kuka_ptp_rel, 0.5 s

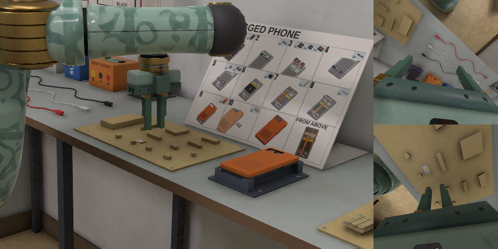R joints 106 35 -99 112 -123 102 -30, 467 -132 54, 0 -4 -100, 97 -25 1, 22. L joints 149 44 -111 97 164 -121 114, 486 242 307, 0 0 -100, -40 92 -1, 110. Torso joints 221. Camera -375 -1072 429, 68 68 -29, 71 -70 4

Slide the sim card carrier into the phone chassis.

R: PTP_REL {A1 -1.36, A2 -4.28, A3 -2.75, A4 -1.63, A5 -0.76, A6 -3.00, A7 -8.84}
L: PTP_REL {A1 -0.02, A2 0.08, A3 0.00, A4 0.01, A5 -0.03, A6 -0.01, A7 -0.05}
